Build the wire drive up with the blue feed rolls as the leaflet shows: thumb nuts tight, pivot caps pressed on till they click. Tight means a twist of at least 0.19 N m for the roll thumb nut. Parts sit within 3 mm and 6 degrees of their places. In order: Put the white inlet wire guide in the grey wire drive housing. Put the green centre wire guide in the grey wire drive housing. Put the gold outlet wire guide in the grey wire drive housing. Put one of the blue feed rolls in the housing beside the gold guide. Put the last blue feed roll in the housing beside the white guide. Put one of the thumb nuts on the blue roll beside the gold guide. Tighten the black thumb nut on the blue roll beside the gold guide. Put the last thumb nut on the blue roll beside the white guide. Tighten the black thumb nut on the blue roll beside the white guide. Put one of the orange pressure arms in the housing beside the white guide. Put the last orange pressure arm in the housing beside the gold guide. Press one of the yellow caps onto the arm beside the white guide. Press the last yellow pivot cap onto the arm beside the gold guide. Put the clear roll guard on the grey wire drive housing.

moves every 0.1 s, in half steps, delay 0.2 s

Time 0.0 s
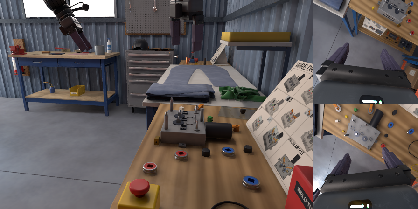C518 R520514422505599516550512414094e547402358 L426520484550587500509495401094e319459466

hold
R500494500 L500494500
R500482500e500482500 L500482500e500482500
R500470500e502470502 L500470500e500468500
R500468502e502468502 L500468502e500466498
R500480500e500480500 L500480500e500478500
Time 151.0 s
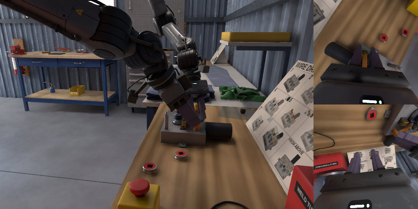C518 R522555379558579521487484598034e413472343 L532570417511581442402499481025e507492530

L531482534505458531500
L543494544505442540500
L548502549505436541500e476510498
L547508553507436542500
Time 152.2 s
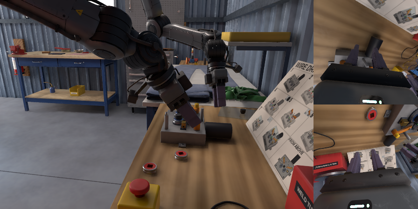C518 R522555379558579521487484598034e413472343 L560569447507593465514464408040e500496525

L548512551510426526500e502504464
L547512553510426524500
L546512551511426520500
L548512551511426518500
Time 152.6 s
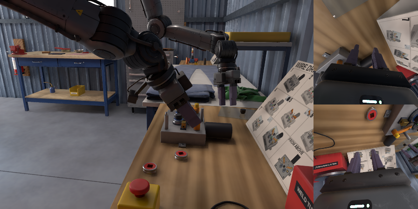C518 R522555379558579521487484598034e413472343 L571572458504597474567478429040e501497517

L548512551511426518500
L550512552511426516500
L548514551512426512500
L548514551512426510500
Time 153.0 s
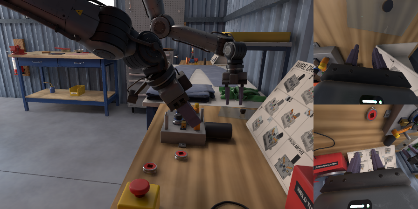C518 R522555379558579521487484598034e413472343 L581575469502599484597494477040e506496512

L547514553513424508500
L546514549513428506500
L543516544511436506500
L536518537509446504500
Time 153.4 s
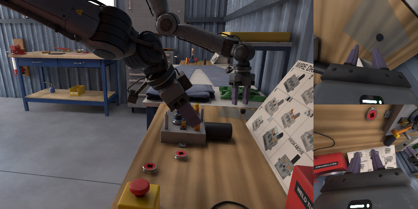C518 R522555379558579521487484598034e413472343 L591578480501600494595501533040e512493510

L527522529508460501500
L515520517506476499500
L507510507504490499500
hold
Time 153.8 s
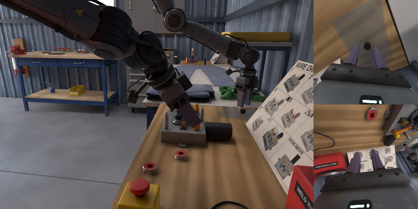C518 R522555379558579521487484598034e413472343 L598582487500600500579501561040e520489508

hold
hold
L498518500
L498534500498500498500
L500536500
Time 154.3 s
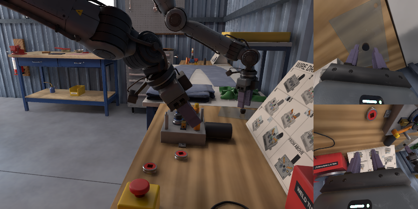C518 R522555379558579521487484598034e413472343 L598583487500600500579500561040e521488508

L500528500500500500460
L500514500
L500504500
hold
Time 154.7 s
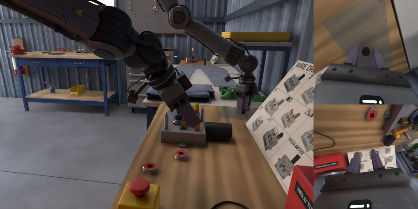C518 R522555379558579521487484598034e413472343 L598590487500600500579500561040e525485506

hold
hold
L500496498
L491478492500492500500
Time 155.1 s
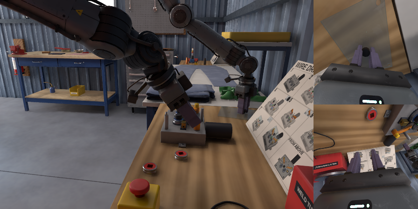C518 R522555379558579521487484598034e413472343 L597590487500600500579500561023e525485506

L476458486500484500500
L452446473500468500500
L434438460500454500500
L420436449500446500500
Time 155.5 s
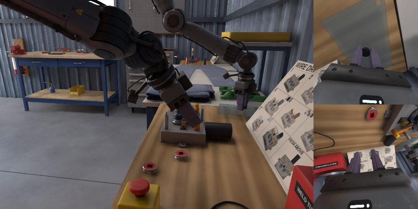C518 R522555379558579521487484598034e413472343 L592582484501600500570499571023e512493508

L414436446500442500500
L415438444500440502500
L413440442498438502500
L407452441500436500500
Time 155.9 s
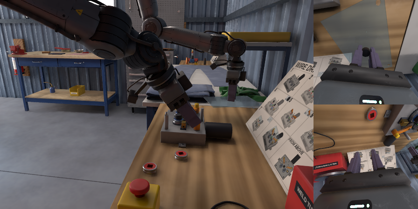C518 R522555379558579521487484598034e413472343 L574568473501600500534500594023e491499506

L401468440500432500500
L399482437500430502500
L400488435500430502500
L400492435498430500500
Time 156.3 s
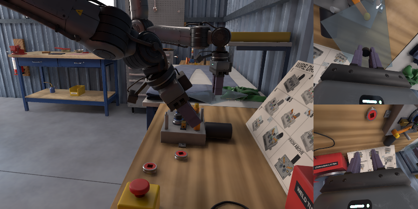C518 R522555379558579521487484598034e413472343 L553561460501600500483500599023e479501510

L401496438498432500500
L410500445500438502500
L427502452500448502500
L449510467500464500500
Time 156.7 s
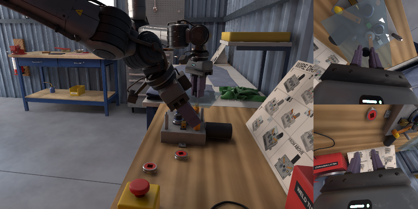C518 R522555379558579521487484598034e413472343 L532560446501600500437501578023e477501515

L467518478500478500500
L486514489500488500500
hold
hold
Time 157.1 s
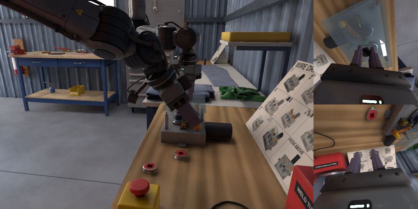C518 R522555379558579521487484598034e413472343 L524563441501600500423500563023e476501513

hold
hold
L500500500500502502500
L500504500
L500506498
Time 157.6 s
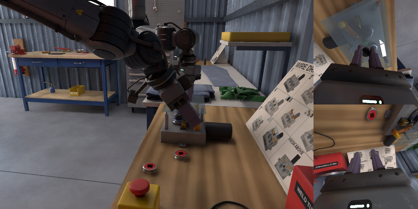C518 R522555379558579521487484598034e413472343 L524563441501600500423500563023e476501513

L500506498
L502506500
L500508502
L500508500
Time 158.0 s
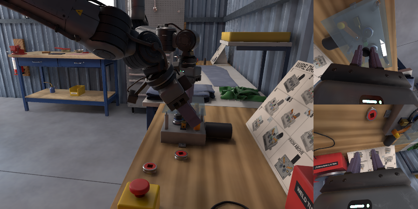C518 R522555379558579521487484598034e413472343 L524564441500600500423500564023e475501512

L500508500
L500508500
L500506500
hold
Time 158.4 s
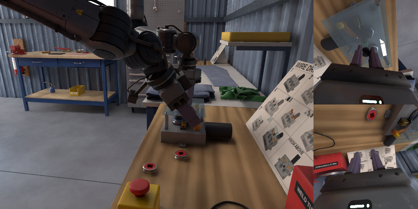C518 R522555379558579521487484598034e413472343 L524566441500600500423500564023e474501511

L500502500
hold
hold
L498502500500500500515
L498502500500500500512
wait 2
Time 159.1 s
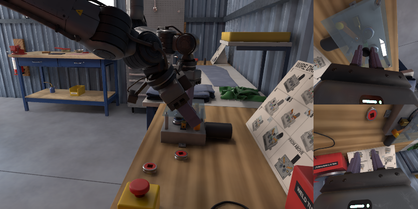C518 R522555379558579521487484598034e413472343 L524566441500600500423500564023e474501511

hold
hold
L502486502
L502460502
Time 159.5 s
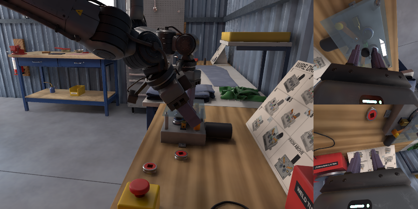C518 R522555379558579521487484598034e413472343 L524567441500600500423500564035e473501511

L498440520500500500540
L494430554500500500540
R500500502 L489432583500500500540e526486594
L486438599500500502540
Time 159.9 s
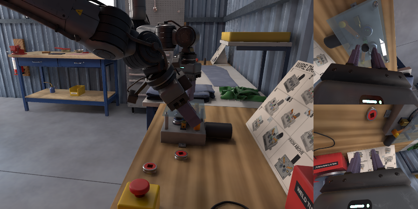C518 R522555379558579521487484598034e413472343 L524557444500600500423501564035e479500521

L485450597500500502540
L486462589502500500529
L489476571502500500500
L492490554
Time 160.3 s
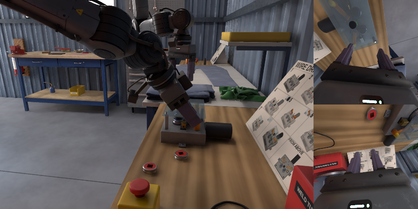C518 R522555379558579521486484598034e413472343 L521544464500600499423501564086e479495541

L494500533
hold
L502500502
hold
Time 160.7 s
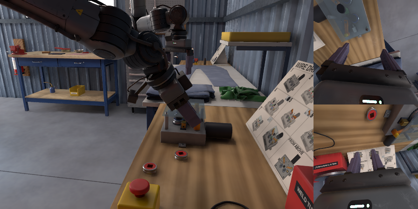C518 R522555379558579521487484598034e413472343 L519542475500600499423500564094e475493547

hold
hold
hold
hold
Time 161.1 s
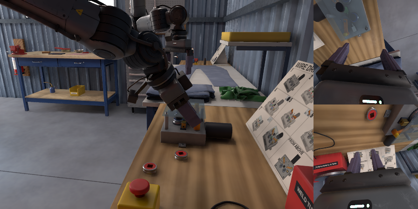C518 R522555379558579521487484598034e413472343 L519542475500600500423500564094e475493547

hold
hold
hold
hold
